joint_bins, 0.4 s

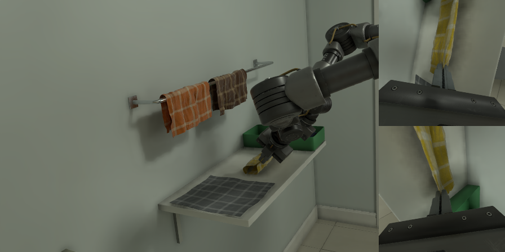R joints 88 18 -124 100 -46 -49 75, 616 -150 877, 68 0 -74, 74 1 68, 2. L joints 73 25 -105 97 -22 -42 38, 614 48 877, 63 -37 -69, -74 0 -68, 2. Torso joints 784. Base. Camera 41 1253 1339, 57 -79 -23, -82 -56 -12

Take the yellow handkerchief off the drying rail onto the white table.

113 134 130 139 136 95 122 8 122 129 110 139 167 107 104 9 127 128 128 128
